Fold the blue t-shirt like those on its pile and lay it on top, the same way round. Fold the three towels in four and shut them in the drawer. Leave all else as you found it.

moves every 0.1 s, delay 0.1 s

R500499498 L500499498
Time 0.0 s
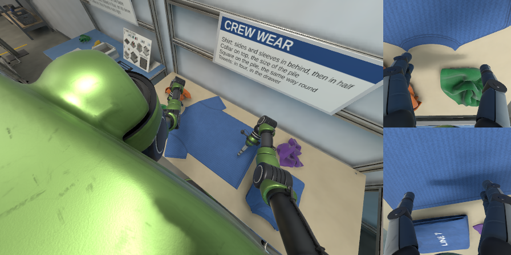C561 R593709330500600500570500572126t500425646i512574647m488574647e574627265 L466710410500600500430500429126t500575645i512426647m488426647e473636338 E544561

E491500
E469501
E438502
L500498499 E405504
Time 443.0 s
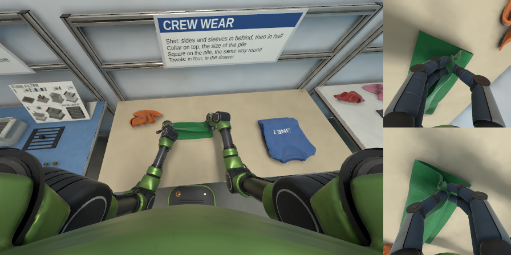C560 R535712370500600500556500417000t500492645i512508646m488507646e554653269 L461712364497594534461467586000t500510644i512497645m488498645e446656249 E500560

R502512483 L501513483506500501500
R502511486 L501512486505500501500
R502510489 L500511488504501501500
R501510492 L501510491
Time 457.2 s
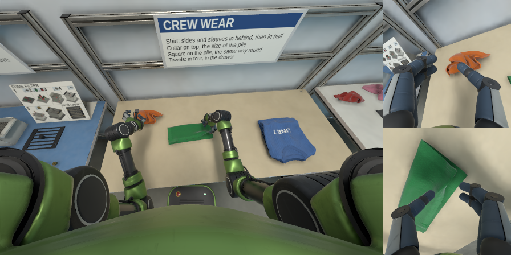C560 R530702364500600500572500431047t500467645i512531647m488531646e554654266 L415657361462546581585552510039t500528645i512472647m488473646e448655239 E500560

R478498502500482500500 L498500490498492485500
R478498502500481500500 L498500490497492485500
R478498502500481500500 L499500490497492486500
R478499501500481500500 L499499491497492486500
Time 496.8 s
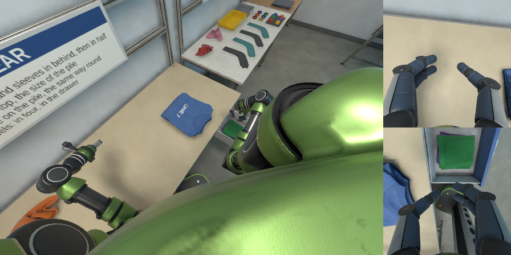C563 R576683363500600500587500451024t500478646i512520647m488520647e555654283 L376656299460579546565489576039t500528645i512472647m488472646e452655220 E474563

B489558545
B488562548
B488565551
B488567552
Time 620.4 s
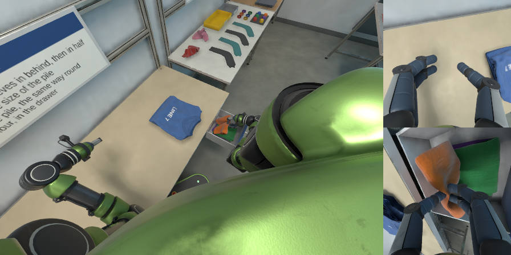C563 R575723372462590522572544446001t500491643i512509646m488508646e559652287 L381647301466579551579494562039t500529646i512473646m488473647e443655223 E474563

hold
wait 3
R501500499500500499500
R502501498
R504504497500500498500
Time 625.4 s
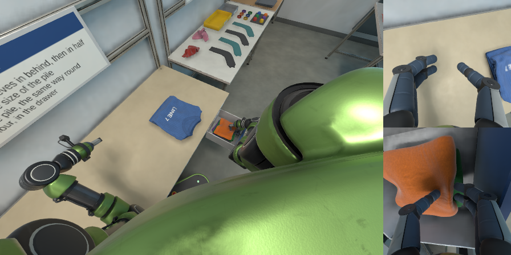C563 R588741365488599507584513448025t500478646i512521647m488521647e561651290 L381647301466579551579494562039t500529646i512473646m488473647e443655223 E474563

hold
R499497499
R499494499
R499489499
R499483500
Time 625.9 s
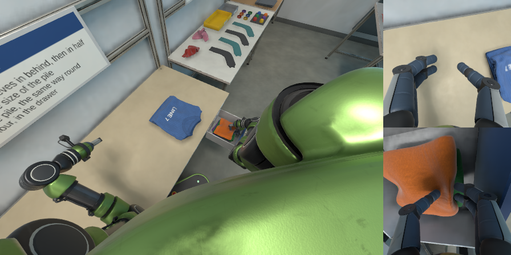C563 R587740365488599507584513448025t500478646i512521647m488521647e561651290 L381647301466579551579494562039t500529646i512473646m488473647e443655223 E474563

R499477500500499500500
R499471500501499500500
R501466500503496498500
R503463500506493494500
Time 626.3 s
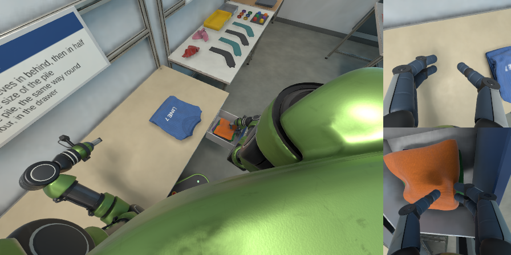C563 R587733366488599507585513449025t500478646i512521647m488521647e559652288 L381647301466579551579494562039t500529646i512473646m488473647e443655223 E474563

R507464501508490491500
R510468502509488490500
R513473502510487490500
R514479502510486490500
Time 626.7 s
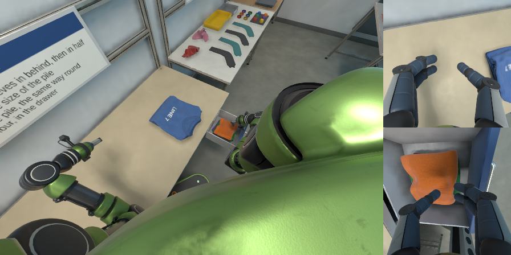C563 R589723366494599513589511456025t500478646i512521647m488521647e556653284 L381647301466579551579494562039t500529646i512473646m488473647e443655223 E474563

R515483501510486490500
R516486501509486490500
R517488500509486490500
R517489499509485490500
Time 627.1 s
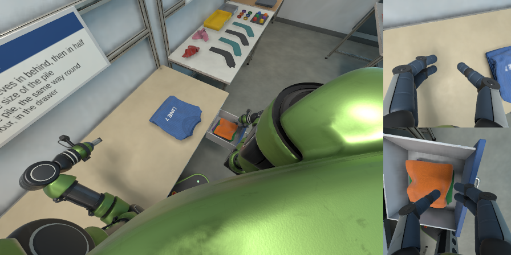C563 R594716368504597525597503474025t500478646i512521647m488521647e555654282 L381647301466579551579494562039t500529646i512473646m488473647e443655223 E474563

R518491498509485490500
R519493498508486490500
R518495498508487491500
R516496498507489492500
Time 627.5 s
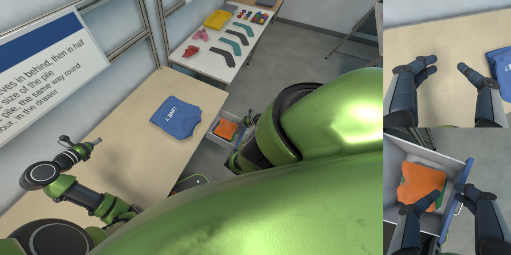C563 R600713368509593536599494490025t500478646i512521647m488521647e556654281 L381647301466579551579494562039t500529646i512473646m488473647e443655223 E474563

R514497498506491494500
R510498498504494495500
R507499498503496497500
hold
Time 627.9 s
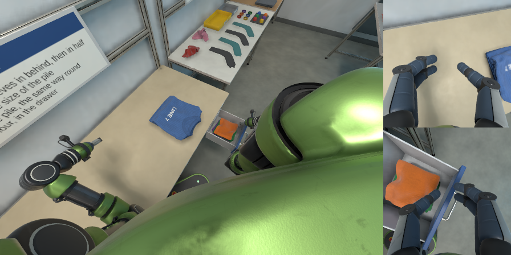C563 R605712368512589544599486501025t500478646i512521647m488521647e556654281 L381647301466579551579494562039t500529646i512473646m488473647e443655223 E474563

hold
hold
hold
R502499498500498499500t500506500i500494500m500494500
R504499497501497498500
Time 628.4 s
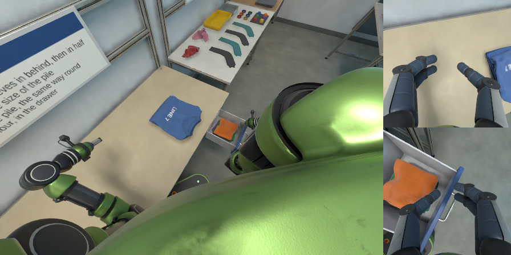C563 R606712367512588545599485502025t500478646i512521647m488521647e556654281 L381647301466579551579494562039t500529646i512473646m488473647e443655223 E474563

R508500494503494497500t500506500i500494500m500494500
R511501492504492496500t500506500i500494500m500494500
R514502489505489495500t500506500i500494500m500494500
R517502488506486494500t500506500i500494500m500494500
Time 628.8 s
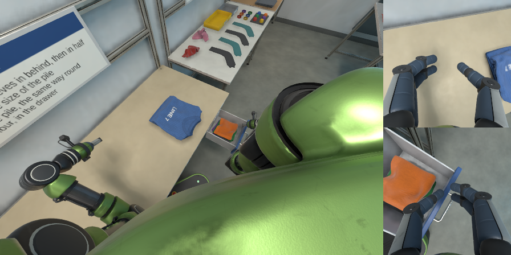C563 R608712366512587548598482508012t500485646i512514647m488514647e557654281 L381647301466579551579494562039t500529646i512473646m488473647e443655223 E474563

R518503487508484493500t500506499i500494499m500494499
R519505487508483492500t500506499i500494499m500494499
R517506487508483491500t500504498i500496499m500497499
R515507487508482491500t500514493i500489495m500490495
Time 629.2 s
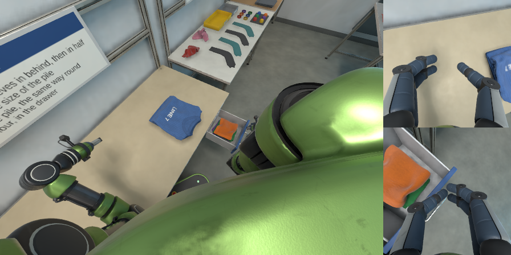C563 R614713362509581558593472524000t500494645i512507646m488506646e559653281 L381647301466579551579494562039t500529646i512473646m488473647e443655223 E474563

R512507488508482491500t500524485i500481490m500481490
R510508489508482492500t500525483i500479488m500479488
R508509490508482493500t500517489i500485492m500485492
R506511489508482493500t500509495i500492496m500492496
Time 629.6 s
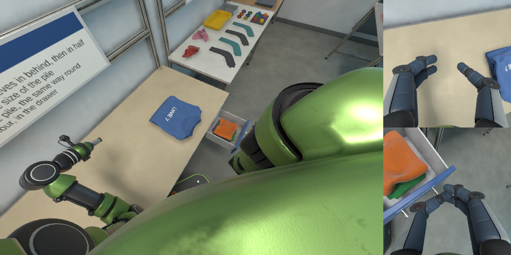C563 R618716359504574567583461539000t500501641i512502644m488502644e561653280 L381647301466579551579494562039t500529646i512473646m488473647e443655223 E474563

R503512488508481494500t500503499i500497499m500497499
R501514486508481494500t500497502i500502501m500502501
R500515485507481494500t500495502i500503501m500503501
R499517484507481494500
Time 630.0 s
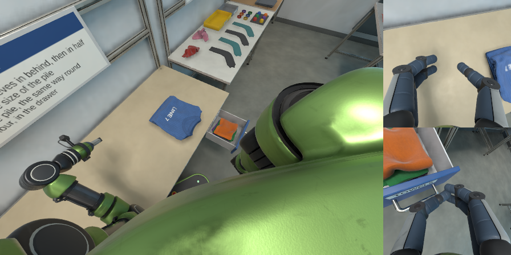C563 R619720355493568573570451552000t500498643i512504645m488504645e563653281 L381647301466579551579494562039t500529646i512473646m488473647e443655223 E474563

R497518484507481494500
R496519484507481494500
R494519486508481494500
R492519487507481495500
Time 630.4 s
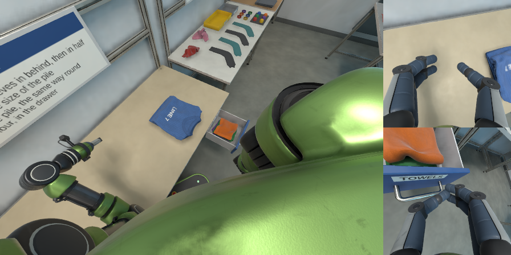C563 R618726351482562576554442561000t500497643i512505646m488505645e566652281 L381647301466579551579494562039t500529646i512473646m488473647e443655223 E474563

R490519489507481496500
R488518491507481496500
R487517493506483497500
R488515495505486497500
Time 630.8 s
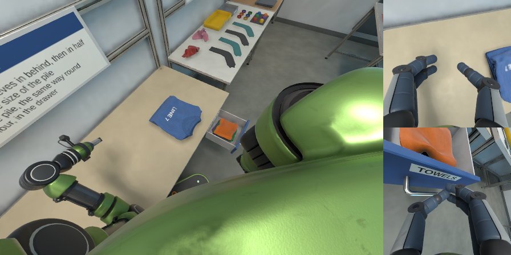C563 R614733347468557576537434565000t500496643i512505646m488506646e570651282 L381647301466579551579494562039t500529646i512473646m488473647e443655223 E474563

R490511496503490498500
R492508497502493498500
Rm500499500
R497501499501498499500t500500501
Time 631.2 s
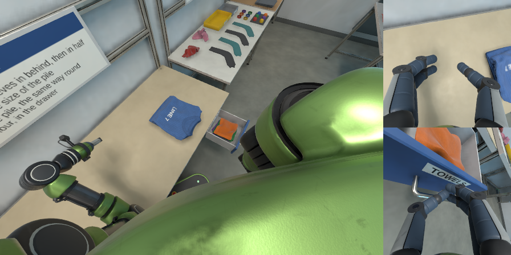C563 R611737346460555574528431567000t500496643i512506646m488506646e572650283 L381647301466579551579494562039t500529646i512473646m488473647e443655223 E474563

R499500499i500499500
Rt500501500
Rm500499500
hold
R499499500
R498499501
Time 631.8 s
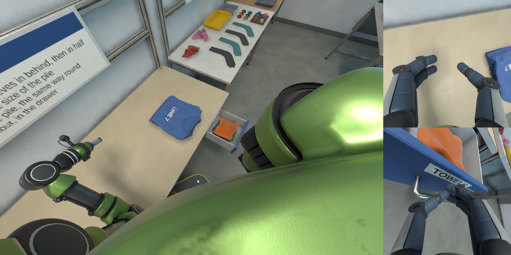C563 R611737346460555574527430566000t500496644i512505646m488505646e572650283 L381647301466579551579494562039t500529646i512473646m488473647e443655223 E474563

R495499502t500501500
R494499503
R492499503
R491499504i500498500
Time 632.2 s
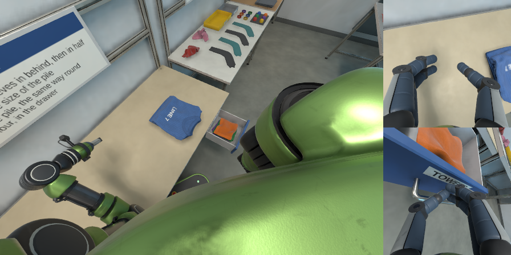C563 R609737347460555574527430566000t500496644i512506646m488505646e571650283 L381647301466579551579494562039t500529646i512473646m488473647e443655223 E474563

R490499504m500498500
R489499505
R486500507
R481500509t500502500m500498499
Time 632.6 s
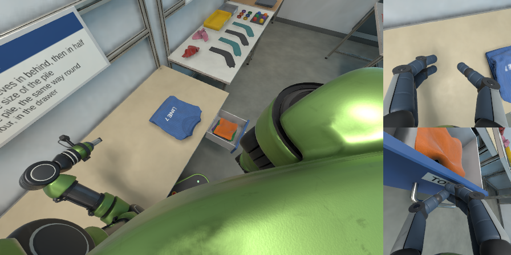C563 R607737349460555574527430566000t500496644i512504646m488505647e568651283 L380646301466579551579494562039t500529646i512473646m488473647e443655223 E474563

R476500512i500499500
R472500514
R468500516
R465500518
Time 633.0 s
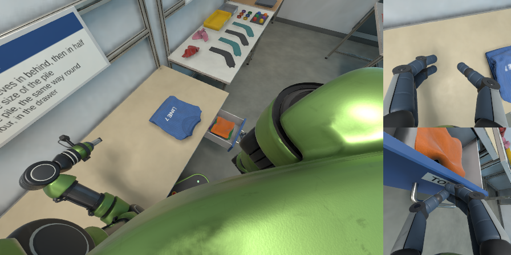C563 R600737353460555574527430566000t500496645i512504646m488505646e564652282 L380646301466579551579494562039t500529646i512473646m488473647e443655223 E474563

R463500519
R461500520
R461500521
R460500521
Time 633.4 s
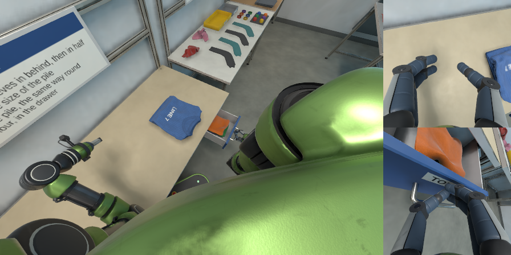C563 R589737359460555574527430566000t500496645i512504646m488505647e558653281 L380646301466579551579494562039t500529646i512473646m488473647e443655223 E474563

R460500521
R459500521
R460500520
R461500520
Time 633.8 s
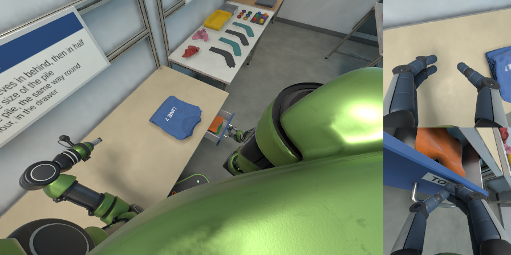C563 R577737366460555574527430567000t500496645i512504646m488505647e554654279 L380647301466579551579494562039t500529646i512473646m488473647e443655223 E474563

R463500519
R464500518
R466500517
R468500516
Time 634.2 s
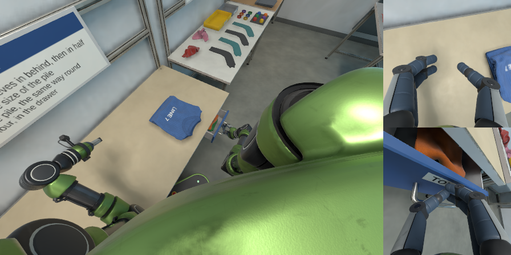C563 R566737373460555574527430567000t500496645i512505646m488505647e551654279 L380647301466579551579494562039t500529646i512473646m488473647e443655223 E474563

R472500514
R476500512
R480499510
R484499507
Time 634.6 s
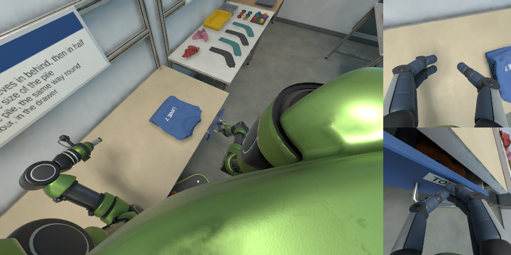C563 R558737377460555574527430566000t500496645i512505646m488505647e550654279 L381647301466579551579494562039t500529646i512473646m488473647e443655223 E474563

R487499505
R490500504
hold
hold
